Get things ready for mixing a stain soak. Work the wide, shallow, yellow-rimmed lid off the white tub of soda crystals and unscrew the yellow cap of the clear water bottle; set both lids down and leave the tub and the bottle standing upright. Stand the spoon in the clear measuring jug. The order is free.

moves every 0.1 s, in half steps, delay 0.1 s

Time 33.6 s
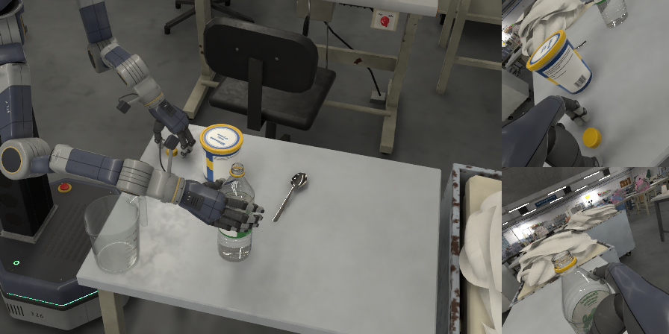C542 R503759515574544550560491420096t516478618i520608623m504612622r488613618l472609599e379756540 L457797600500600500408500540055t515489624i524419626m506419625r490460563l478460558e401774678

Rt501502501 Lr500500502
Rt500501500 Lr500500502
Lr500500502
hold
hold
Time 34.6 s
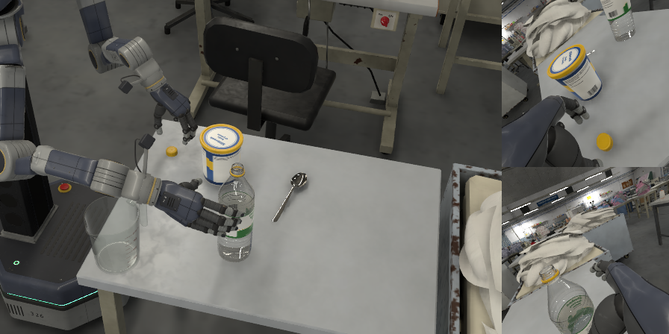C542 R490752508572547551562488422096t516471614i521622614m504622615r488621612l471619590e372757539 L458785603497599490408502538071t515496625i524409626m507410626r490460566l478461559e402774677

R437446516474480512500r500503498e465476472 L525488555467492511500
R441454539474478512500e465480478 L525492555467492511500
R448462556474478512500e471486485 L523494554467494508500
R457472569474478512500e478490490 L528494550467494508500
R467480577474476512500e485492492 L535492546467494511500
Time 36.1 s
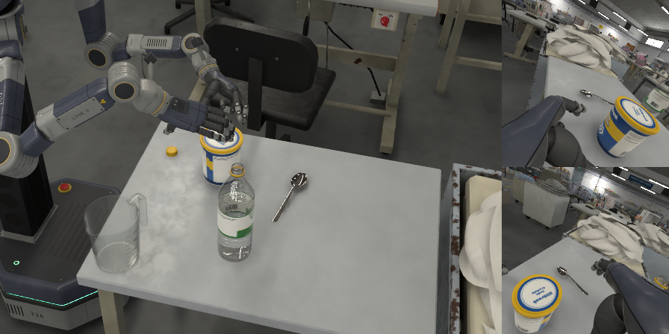C542 R479749560520595523598482488096t515469612i521624612m504624614r488625610l471619590e377744528 L490779613485544412401501517096t515512623i524396625m506393626r490460566l478461559e398776686

R534520579474480512500e579462505 L516522446478496506500
R533524577474480510500e578466517 L504532438489496502500
R530536567478482508500 L496524459496498501500
R519548552484486506500
R509534529
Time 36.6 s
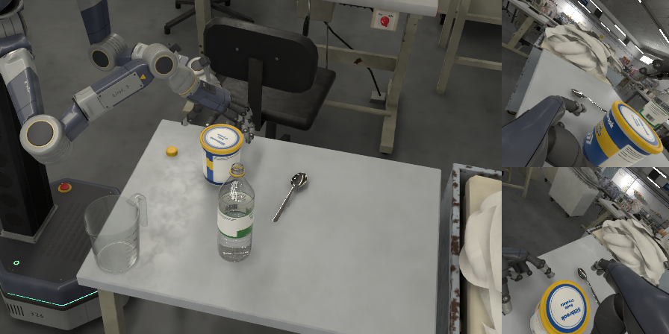C542 R488757579508600503599492510096t515469612i521624612m504624614r488625610l471619590e397734531 L493784600486531406401500514096t515512623i524396625m506393626r490460566l478461559e402774682

R501510510497498500500
R498498501500500500500
hold
hold
Lt500503499i500494498m500499499r500500501
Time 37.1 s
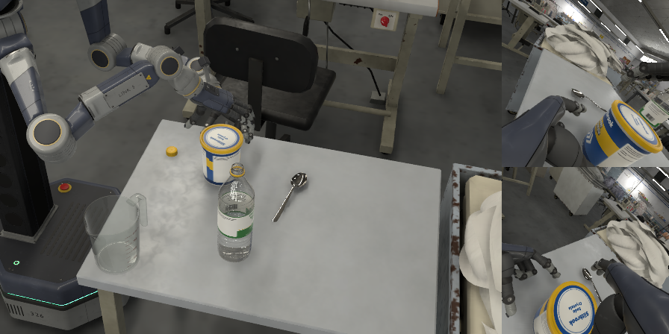C542 R489760581507600501599493512096t515469612i521624612m504624614r488625610l471619590e399735533 L493784600486531406401500514096t515512623i524396625m506393626r490460566l478461559e402775682

Lt499511495i499485493m499492496r500500512l501501507
Lt498518490i498480488m498488492r497477541l500495528
Lt501519486i497481485m498481486r496435545l495461544
Lt503514488i498486488m499487489r498418524l489421522
Lt501507493i499492492m499490492l491422493
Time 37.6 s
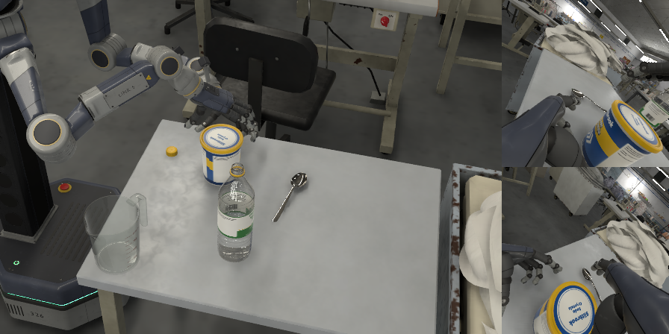C542 R489760581507600501599493512096t515469612i521624612m504624614r488625610l471619590e399735533 L493784600486531406401500514096t515532611i521376614m505377614r486418615l478439601e402775682

Lt498503497i500496496m500495496
Lt499501499r500487493l501488489
R498502501t500503502i500497502m500498502r500497502l500499501 L497498497t500497503i500508506m500504504r500499502l503505505
R500520503t500505503i500496502m500498501 L496500477t500489509i500514511m500512510r500509508l502510510
R501538504t500503501i500498501m500498501 L495504454t500488509i500513510m500512510l501509509
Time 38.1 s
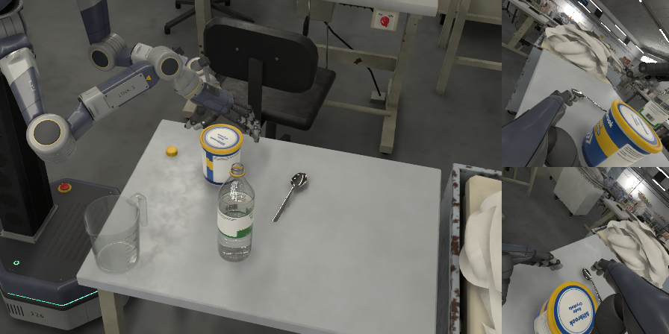C542 R489761581507600501599493512096t515470613i521622613m504623615r488624611l471618591e399735533 L493784599487531406401500514096t515535609i521374611m504373611r487374609l471380590e402775682

R501544502t500505503i500497502m500498501l500501499 L492504446t500489507m500506504r500506504l500503503
R498542501t500511505i500494503m500496501e490516504 L492504446t500495503i500503501r500502502l500502502
R498534501t500518508i500490504m500495501 L492504451t500499500i500506502m500502500r500501501
R497526503t500495498i500503499m500502500 L490504455t500506496i500501500m500503502
R498514501t500489494 L492504464t500501500i500499500
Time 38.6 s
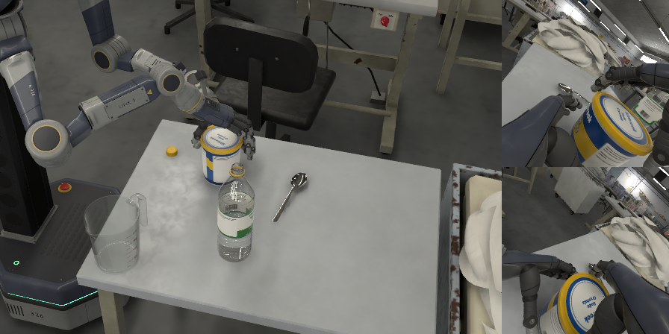C542 R489772581507600501599493512096t515483619i521613617m504618616r488622611l472618591e397740534 L491785584486531406401500515096t515523617i521388620m504383618r487384616l471387596e405773678

Rt500488493i500507497 L495502473t500495503i500499500m500499500
Rt500495497 L498500486t500484506i500507502m500502500
Rt500499500 Lt500499501i500499500m500500501
Lt500498501i500500501m500501501
R497498503t500501501 Lt500491502i500505502m500503501r500506504l500505504
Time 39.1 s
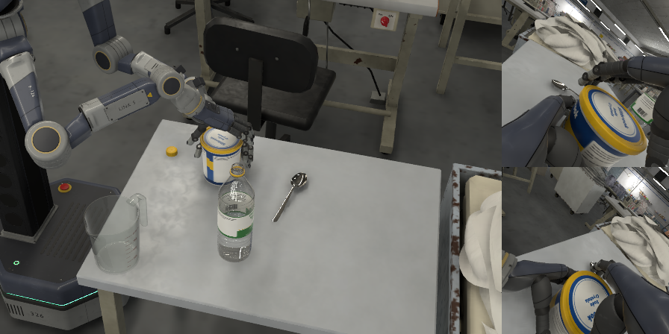C542 R490774581507600501599493512096t515471614i521621614m504622616r488622611l472618591e396741535 L491786579486531406401500514096t515517620i521388620m504385620r487384616l471387596e407772675

Lt500496502i500506503m500505503r500505503l500505503
L498498501r500506503l500506504
Li500501501m500503502r500506502l501507504
Lt500500501i500503502m500505503r500505502l500505503
Lt500498501r500504501l500505503
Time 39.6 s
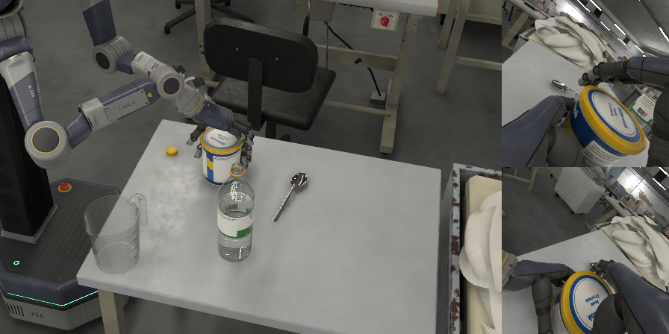C542 R489774581507600501599493512096t515472614i521621614m504622616r488622611l472618591e396742535 L490786579486531406401500514096t515514622i521393623m504390623r488392621l473399604e407772676

Lt500496502i500499500m500505502r500506501l500505502
Lt500499500m500505500r500506500l500504502
Lm500505500r500505500
Lm500505500r500505500l500506502
Lm500505500r500505500l500503501
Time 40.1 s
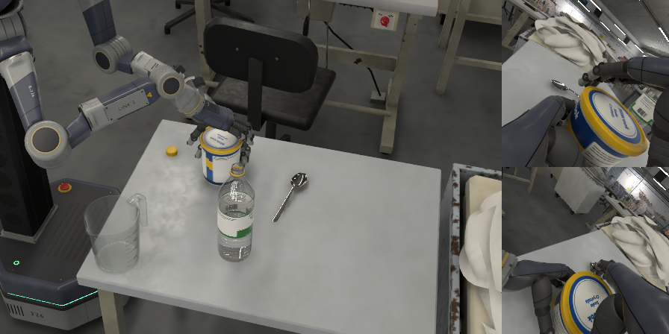C542 R489774581507600501599493512096t515472614i521621614m504622616r488622611l472618591e396742535 L491786579486531406401500514096t515513622i521391623m504398625r488401621l472405607e407772676

Lm500505500r500505500l500503501
Lm500505500r500500501l500508501
Lt500482504i500508503m500502500r500499500l500494498
Lt501468504i500514504m500505500r500501500l500491497
Lt501456502i500519505m500509500r500504500
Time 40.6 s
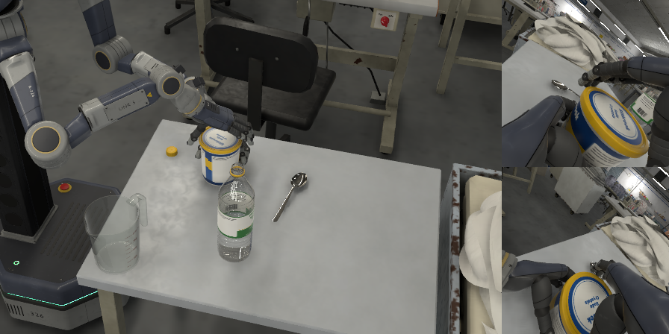C542 R489774581507600501599493512096t515472614i521621614m504622616r488622611l472618591e396742535 L490786579486531406401500514096t515510623i521393624m504402625r488402622l472407608e407772676

L498498501i500520504m500512500r500506501l500499500
hold
hold
Li500516504
hold
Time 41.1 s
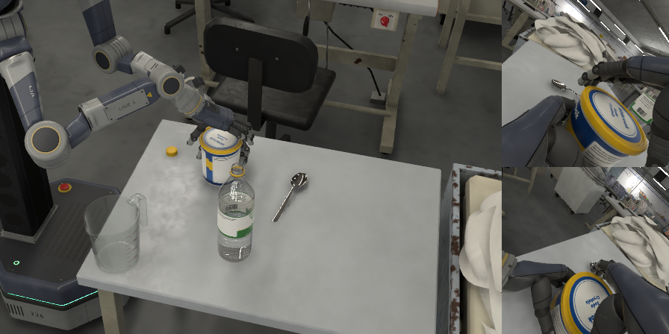C542 R489774581507600501599493512096t515472614i521621614m504622616r488622611l472618591e396742535 L490786579486531406401500514093t515507624i521397625m504401625r488402622l472403606e407772676

hold
hold
hold
hold
R500498500
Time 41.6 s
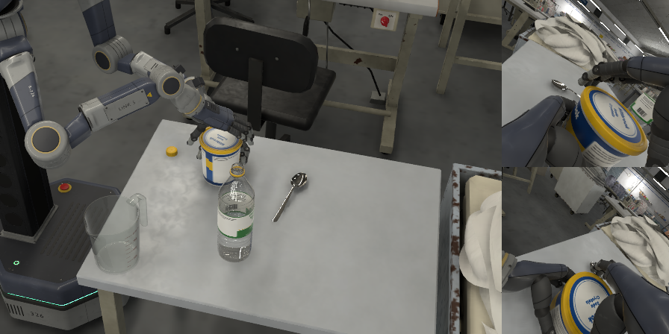C542 R489774581507600501599493512096t515472614i521621614m504622616r488622611l472618591e396742535 L490786579486531406401500514095t515507624i521394624m504401625r487402622l472403606e407772676

hold
hold
hold
Rt500505503i500494504m500494504r500496503l500495505
hold
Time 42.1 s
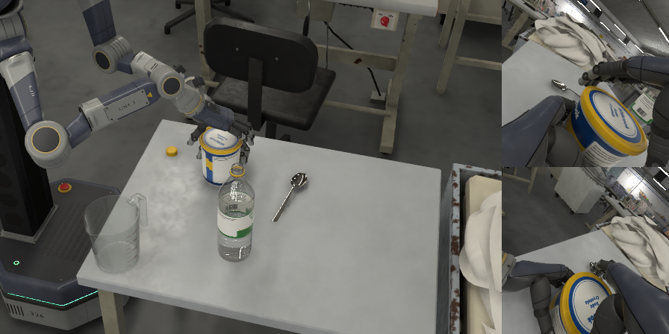C542 R490774581507600501599493512096t515472614i521621614m504622616r488622612l472618591e396741535 L490786579486531406401500514095t515507624i521394624m504401625r487402622l472403606e407772676

Ri500494504m500494504r500496503l500495505
Rt500498498i500495503m500494503r500496503l500495504
Rt500497497i500495503m500494503r500496503l500495504 Lt500462501i500520505
Ri500495503m500495503r500495503l500496503
Ri500501500m500496503r500495503l500493504
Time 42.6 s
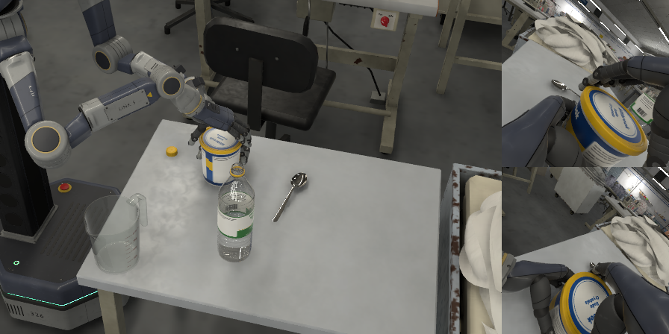C542 R490773581507600501599493512096t515474615i521613620m504611622r488615617l472609599e396741535 L490786579486531406401500514095t515508624i521394624m504401625r487403622l472403606e407772676

Rm500496503r500495503l500493504
Rm500495501r500496503l500496503
Rm500494501r500495502l500500501
Ri500499500m500495500r500494501
Rt500504502i500494502m500498500r500495501l500499501
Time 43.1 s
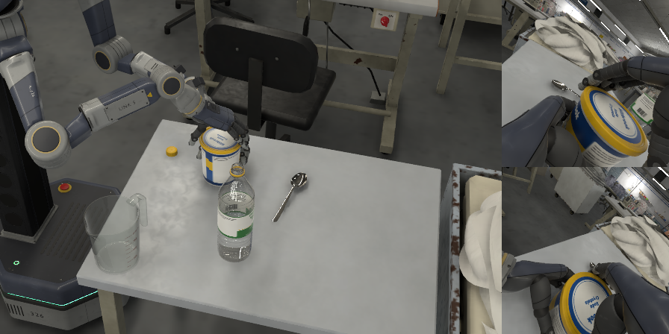C542 R490774581507600501599493512096t514474614i521614620m504605625r488607621l472603603e396741535 L490786579486531406401500514095t515508624i521394624m504402625r487403622l472403606e407772676

Rt502517507i500488504m500495501
Rt502528509i500483505m500492501r500495501
Rt501528507i499482505m500489501r500493502
Rt500522505i499482505m500487501r500492502
Rt499519504r500491502
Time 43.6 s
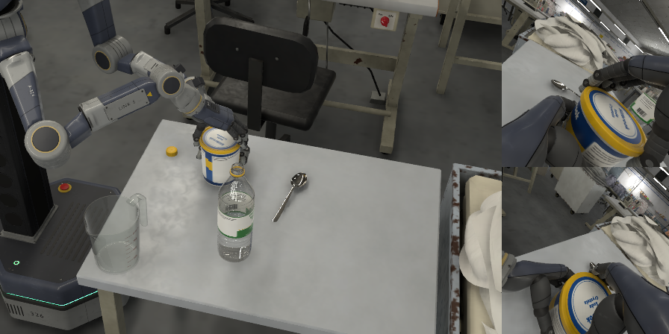C542 R489773581506600501599493512096t516488621i522609621m504604625r487605621l472602604e396741535 L490786579486531406401500514095t514508624i521394624m504402625r487403622l472403606e407772676

R500504503r501492502
Rt499518503m501488501
hold
hold
R498498504
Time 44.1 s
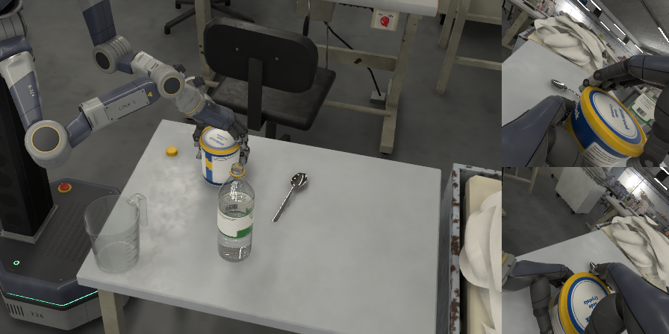C542 R490773581506600501599494512096t515488621i522609622m504603626r488604622l472602604e396741535 L490786579486531406401500515095t514508624i521394624m504402625r487403622l472403606e407772676

R498494504 Lt502462501
R498490504499500496500t498517503i498482504m501488501
R497486503499500493500
R497482503501500492500
R496484501501502492500
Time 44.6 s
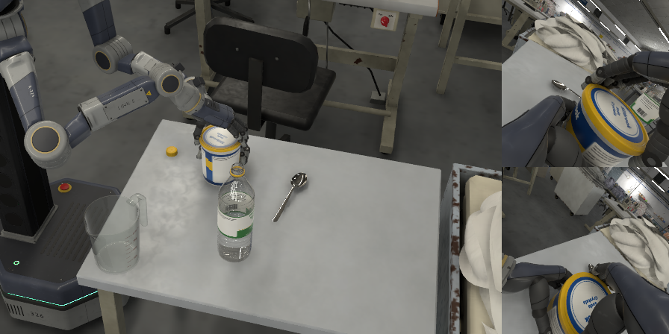C542 R490771581509600501599491512096t516488622i521609621m504604626r487604622l472602604e396741534 L490786579486531406401500514095t515508623i521394624m504402625r488403622l472403606e407772676

R496488501501502492500t495516502i499481505m501486501
R496488501501500492500
R496488501501500492500t493515502r501491502
R496488501500500494500
R497488500500500494500t492515501i499479505m502485501r502491502
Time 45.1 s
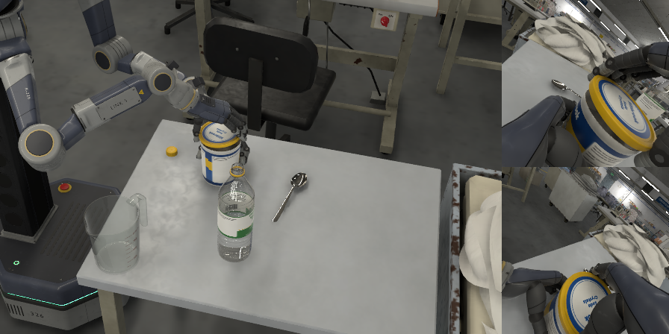C542 R489768581516599502598484511096t517487622i521610621m503604626r487605622l472602604e393743534 L490786579486531406401500514095t515509623i521395624m504402625r488403622l472403606e407772676

R497488500500500494500
R496486501500500494500
R497482503
R498480501500500497500
R498480501
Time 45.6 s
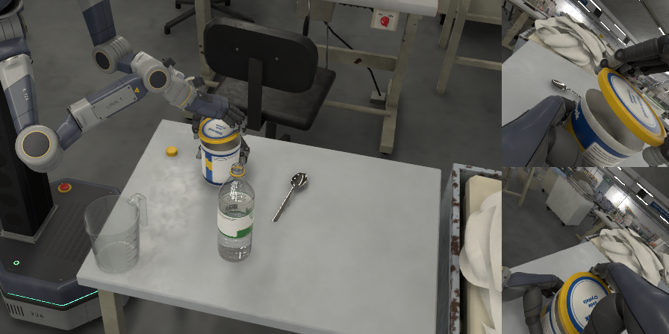C542 R489764581521598502597479511096t515489622i522609621m504604625r488605621l472602604e391743534 L490786579486531406401500514095t515509623i521395624m504402625r488403622l472403606e407772676

Ri498479505r501489502e506488495 Li499518504m500511500
hold
R498498501
Rt495514501
R493496495
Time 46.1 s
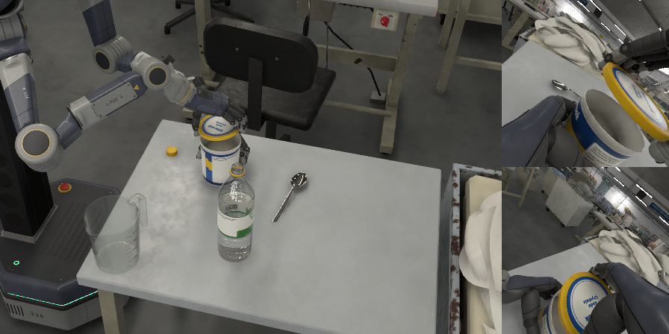C542 R489762581521598503597479511096t515489622i522609621m504604625r488605621l472602604e392742532 L490786579486531406401500514096t515509623i520394624m504403625r487404622l472403606e407772676

R477494462497502503500
R460492426491506505500 Lt501471503i500514504m500508501r500504500
R452494412485510508500e451486471 Lt500490502i500504501m500503500r500501500
R451504410479514510500e456482474 Lt500501500i500499500m500499500r500499500l500499500
R455520415476516513500e463488482 Lt500502500i500497499m500498500r500498500l500498499
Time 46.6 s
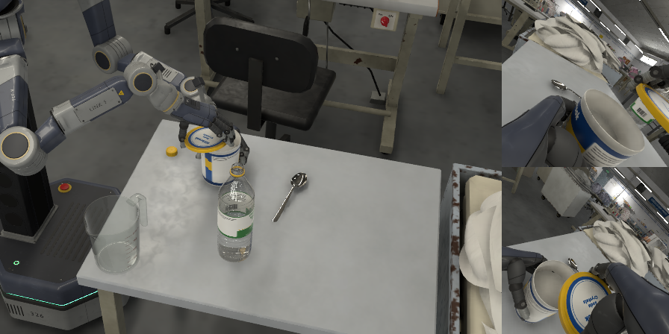C542 R480761564517598493598484507096t516490622i522609621m504604625r488605621l472602604e383741528 L490786579486531406401500514096t515511623i520394624m504402626r487404622l472403606e407772676

R458536422476516513500e467496489 Lt500502500i500496498m500497500r500496500l500497499
R466560440476516513500e473510500 Lt500502500i500495498m500496500r500495500l500496498
R473582457476516513500e485522510 Lt501508496i500488493m500486496r500485496l499487492
R482594473476516513500e500528518 Lt501513492i501483487m500487494r500482492l499484489
R488594486478516511500e511530522 Lt501512492i501489492m500488494
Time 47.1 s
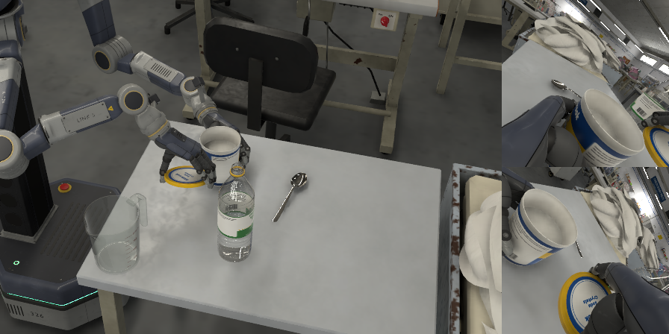C542 R470778545502595470600496494096t516490622i522609621m504604625r488605621l472602604e374742526 L490786579486531406401500514096t515519620i520385620m504391624r487391620l472394601e407772676

R493580498485510508500e510526521 Lt499504496i501496496m500492495r500492495l500493495
R496562501493504504500e502522517 Lt500499500i500504502
R498544501e499516514
R498530504t500511502i498484504m502489501r501492502e499510508
R498514504t498504501i499495502m501496501r500497501
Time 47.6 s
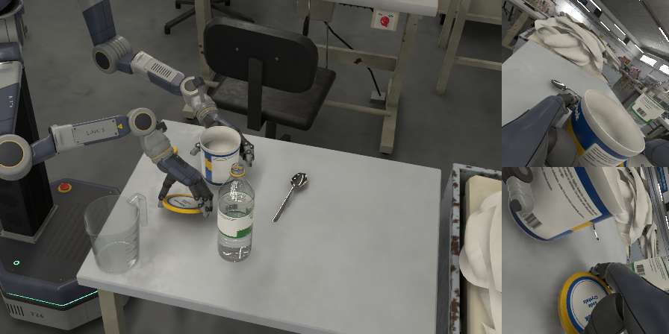C542 R469796543495592461599500488096t516490622i522609621m504604625r488605621l472602604e375749531 L490786579486531406401500514096t515525616i521381616m504381617r487380613l472385594e407772676

Rt499499500i500501500m500501500r500501500l500501499
Rt498499499i500501499m500502500r500502500l500502498
Rt498498498i500501499m500502499r500503499l500504497
Rt498496498i500502498m500503498r500503499l500505497
Rt499490495i500511492m500514491r500515490l500512491
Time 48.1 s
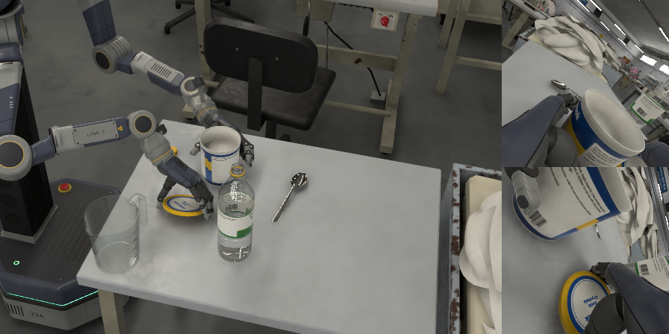C542 R469797544495592461599500488096t516486621i522613619m504608625r488609621l472605601e374749532 L490786579486531406401500514096t515525615i521381616m504381617r487380613l472385594e407772676

Rt499489494i499510493r500513491l500511491
R498498501t500492495i499504497r500509494
Rt499496497i500499501l500503498
Rt500498499i500498502
Rl500501500
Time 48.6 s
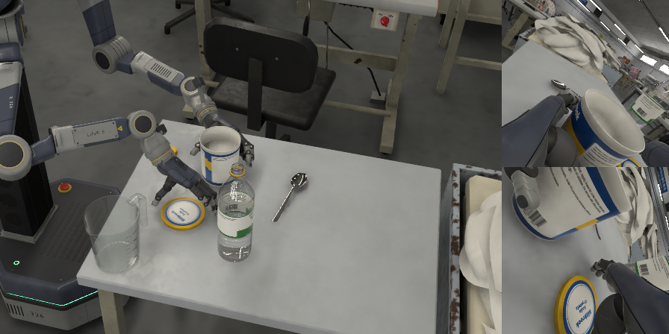C542 R469797544495592462599500488096t515474614i521621614m504622616r488622612l472617592e374749532 L490786579486531406401500514096t515525615i521381616m504381617r487380613l472385594e407772676

hold
Rl500501499
hold
R498492501 L501498510
R498464501 L505492546
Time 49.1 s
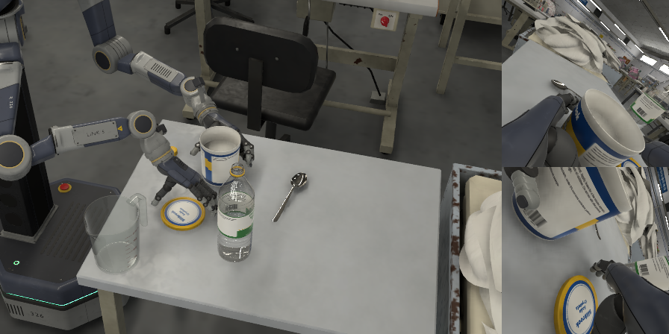C542 R469797544495592462599500488096t515473614i521621615m504622616r488622612l472618592e374749532 L490786579486531406401500514096t515525615i521381616m504381617r487380613l472385594e407772676

R501434502502502499500t500503502i500496503m500495503r500495503l500495504 L511488586
R513422502510506496500t500512507i500488508m500487508r500487508l500488509 L513486603
R525424505522508494500t500512507i500488508m500487508r500487508l500488509e528474489 L513482603
R542436503527512492500i500492505m500495503r500493504e537474491 L507464593
R552450502527512492500t500504502i500494502m500495502r500496502 L500442582
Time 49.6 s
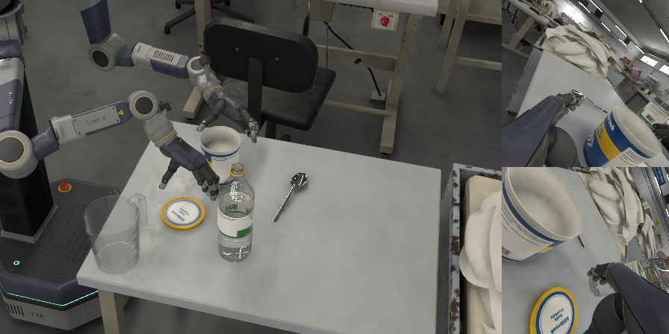C542 R473780544497596472598498483096t515483621i521610622m504609624r488610620l473603603e378744529 L494782603487531406401500514096t515525615i521381616m504381617r487380613l472385594e402774682

R535472504516506494500t500504502i500497501 L496426568
Rt500507502i500496501m500498500 L493414559
Rt500500501i500500501m500499501r500499501 L488408553
Rt500506502i500498501m500499501 L488414547
R498498501t500517504i500492503m500494502 L494448529
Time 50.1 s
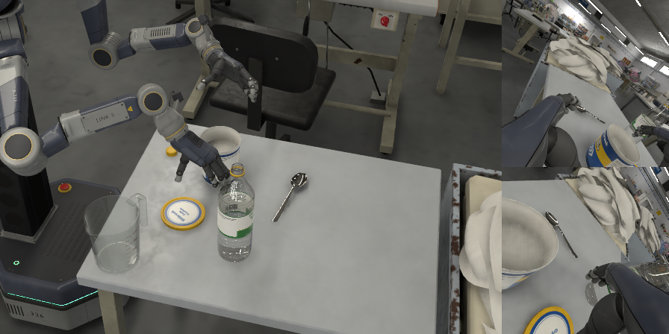C542 R480775545499598482598497478096t515489623i521605624m504607625r488607621l473602604e384742529 L492760620487531406401500514096t515525615i521381616m504381617r487380613l472385594e401775685

Rt500499500i500501500m501500500 L498482510
Rt500493498i500503499m500502500
Rm500503499
hold
hold
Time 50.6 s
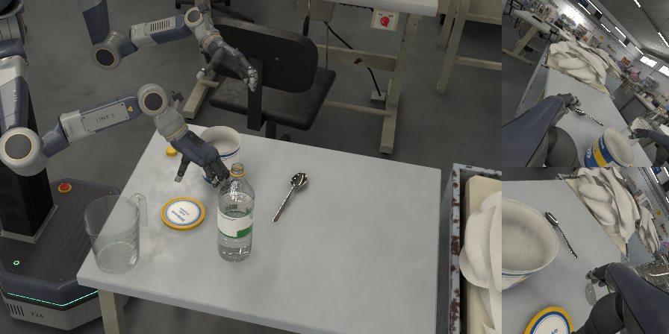C542 R480775545499598482598497478096t515489623i521606624m504606625r488607622l473602604e384742529 L492756623486531406401500514096t515525615i521381616m504381617r487380613l472385594e402775685

Rm500499500 L498498501
Ri498500500m500485500r500492501l499501500
Ri496500500m500453485r500461496l501481506
Ri495500500m501446465r502437470l505450497
Rm502460454r502448450l507439470
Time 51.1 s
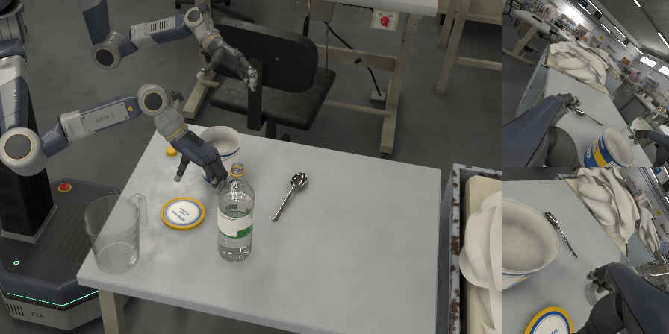C542 R480775545499598482598497478085t515488623i518606624m504571617r487579621l473590608e384742529 L492756623486531406401500514096t515525615i521381616m504381617r487380613l472385594e403775685

Ri498500500m502484466r502476455l504461453
Rm501495484r501496477l502488465
Rm500499495l500501484
Rr500500498l501500497
R520498504506504498500t500508501i500492501m500500499r500501496l500501496
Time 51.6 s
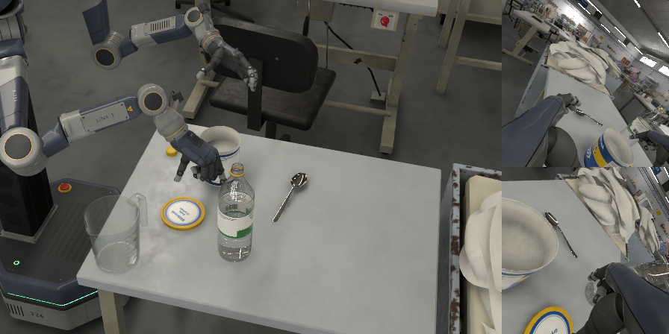C542 R480775545499598482598497478072t515488623i515606624m506544575r490540570l478539562e384742529 L492756622486531406401500514096t515525615i521381616m504381617r487380613l472385594e403775685

R556498507517508495500t500511501i500489501
R583500507523510493500t500513501i500488501r500500498
R590500509525512492500t500511497i499486491e564484524
R590498512526512490500t500511491i500486486e563480527
R589496510526512490500t501513483i501489484e563480530
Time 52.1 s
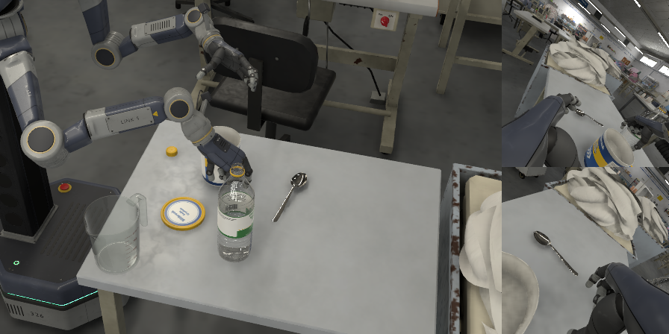C542 R499776547503600500595497469044t515505623i515585621m506544574r490540566l478539559e395740533 L492756622486531406401500514096t515525615i521381616m504381617r487380613l472385594e402775685

R589498510526512490500i502491491e563480535
R589498510526512490500t501511491i502490496e564478542
R589498510525514489500t501510497i501492499e566472548
R589500510525514489500t500505498i500497498m500500499r500500499
R568500507519510491500t500500499i500498500m500499500r500500499
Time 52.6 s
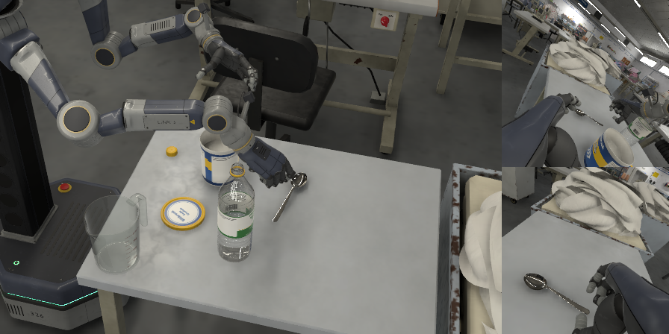C542 R524776551512596525591500458019t517522607i517570608m506544574r490540566l478539559e413733544 L492756622486531406401500514096t515525615i521381616m504381617r487380613l472385594e402775685

R531498505509504495500t499500500m500499500r500501500
Rt500501501m500500501r500500501
Rt500501500i500498500m500501500
Rt501508498i501492497m500500498r500500498l501500499
Rt501502500i500501500m500500499r500500499l501500500
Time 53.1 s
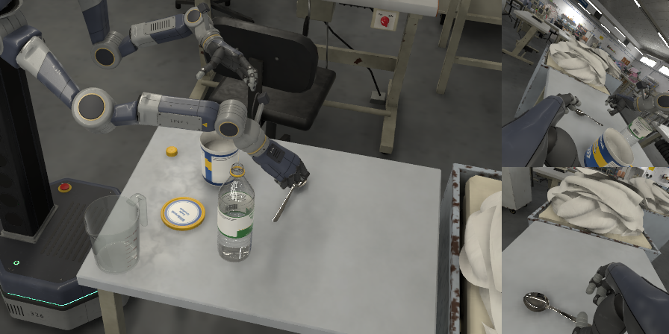C542 R531775552515594531589500455017t517523606i517567607m506544574r490540566l478539559e421729551 L491756623486531406401500514096t515525615i521381616m504381617r487380613l472385594e402775685

R497500503m500500501 L498500501
R497508503t500498501r500500501e503508503 L498508501e502510499
R497522500i500501500m500500501e504522502 L498524501e502526499
R497536500e503536503 L498538501e502538499
R498546501e504542505 L498546501e500542500
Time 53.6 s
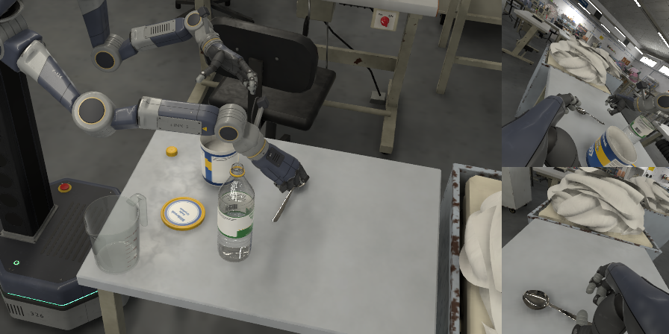C542 R531779552515594530589500455016t517525607i517569607m506543575r490540566l479539559e420732550 L491760623486531406401500514096t515525615i521381616m504381617r487380613l472385594e402777685

R498550501e504542507 L498550501e498542501
R497544503e504540505 L498544501e500540500
R496538501e503538503 L497538500e502540499
R496536501e503538503 L497536500e502540499
R497530500e504536502 L498530501e504538499
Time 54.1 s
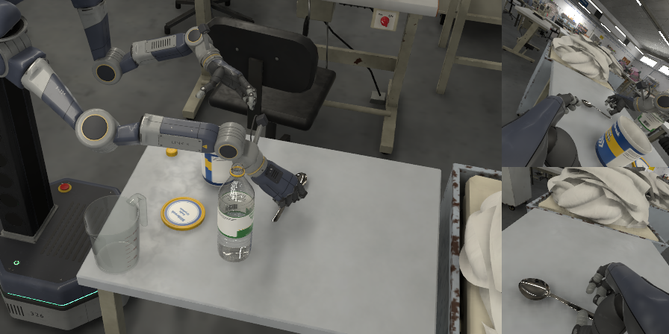C542 R531792552515594530589500455016t517525607i517569607m506543575r490540566l479539559e420744551 L491773623486531406401500514096t515525615i521381616m504381617r487380613l472385594e402789685

R498514501e503524500 L498516501e507528499
hold
hold
hold
hold
